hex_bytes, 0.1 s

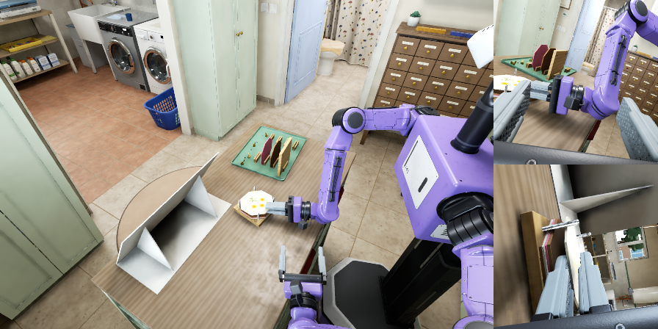R 82 815 652, -97 14 21, -12 -99 10, 13. L 154 705 403, 11 -6 99, 98 -13 -12, 94. Base. Camera 868, 0 67 74, 100 1 0

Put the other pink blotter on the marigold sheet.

82F8017AA800800800DDE800800800800800800000800800800
